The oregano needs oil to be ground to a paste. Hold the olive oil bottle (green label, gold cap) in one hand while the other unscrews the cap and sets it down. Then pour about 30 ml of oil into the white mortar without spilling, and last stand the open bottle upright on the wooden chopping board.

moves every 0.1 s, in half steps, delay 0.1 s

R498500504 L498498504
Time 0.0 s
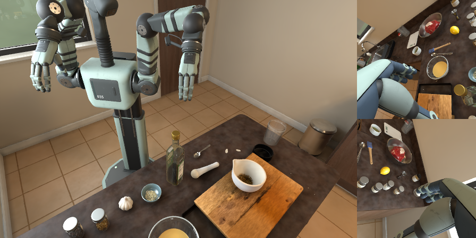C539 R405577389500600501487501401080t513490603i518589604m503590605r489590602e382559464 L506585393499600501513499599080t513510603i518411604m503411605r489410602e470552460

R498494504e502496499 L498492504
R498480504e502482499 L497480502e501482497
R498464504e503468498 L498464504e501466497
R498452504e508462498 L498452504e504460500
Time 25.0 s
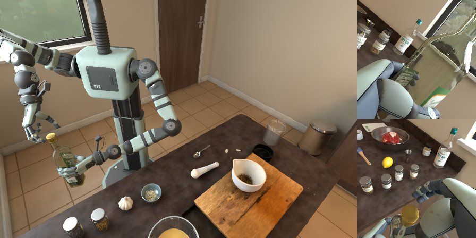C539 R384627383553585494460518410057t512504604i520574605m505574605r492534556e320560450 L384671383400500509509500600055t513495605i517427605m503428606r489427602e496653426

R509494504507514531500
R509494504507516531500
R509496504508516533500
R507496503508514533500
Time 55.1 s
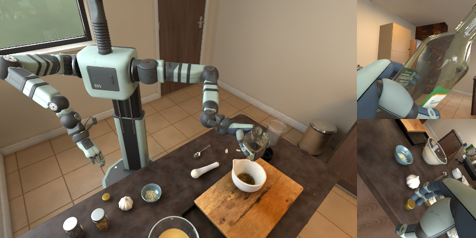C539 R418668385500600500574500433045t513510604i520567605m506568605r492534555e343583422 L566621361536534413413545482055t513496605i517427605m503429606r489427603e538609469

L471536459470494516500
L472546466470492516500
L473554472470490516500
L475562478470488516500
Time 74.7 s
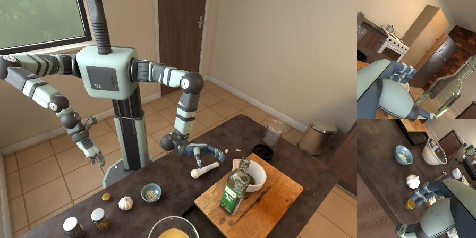C539 R418668385500600500574500433045t513510604i520567605m506568605r492534555e343583422 L534646369546498411411502454080t513511603i518411604m503410605r489410602e515594424

hold
hold
hold
hold
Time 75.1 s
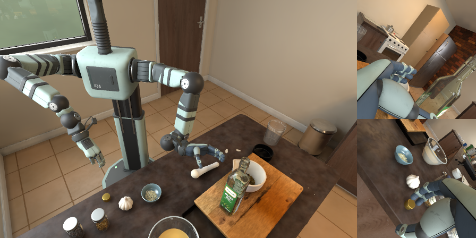C539 R418668385500600500574500433045t513510604i520567605m506568605r492534555e343583422 L534646369546498411411502454080t513511603i518411604m503410605r489410602e515594424

hold
hold
hold
hold
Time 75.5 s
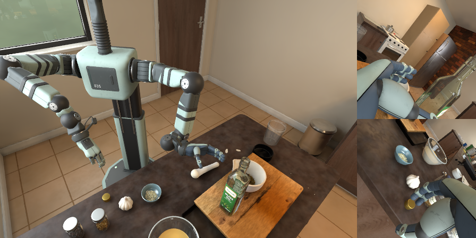C539 R418668385500600500574500433045t513510604i520567605m506568605r492534555e343583422 L534646369546498411411502454080t513511603i518411604m503410605r489410602e515594424

hold
hold
hold
hold
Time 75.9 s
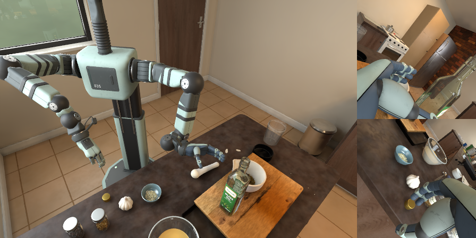C539 R418668385500600500574500433045t513510604i520567605m506568605r492534555e343583422 L534646369546498411411502454080t513511603i518411604m503410605r489410602e515594424

hold
hold
hold
hold
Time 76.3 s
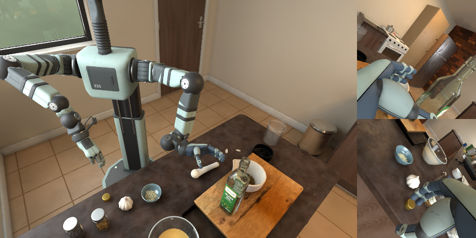C539 R418668385500600500574500433045t513510604i520567605m506568605r492534555e343583422 L534646369546498411411502454080t513511603i518411604m503410605r489410602e515594424

hold
hold
hold
hold
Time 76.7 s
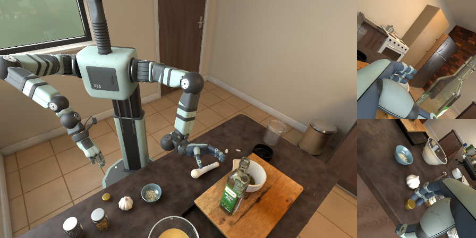C539 R418668385500600500574500433045t513510604i520567605m506568605r492534555e343583422 L534646369546498411411502454080t513511603i518411604m503410605r489410602e515594424

hold
hold
hold
hold
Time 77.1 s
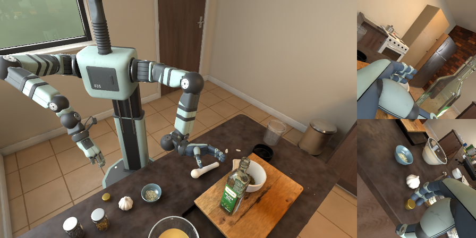C539 R418668385500600500574500433045t513510604i520567605m506568605r492534555e343583422 L534646369546498411411502454080t513511603i518411604m503410605r489410602e515594424

done
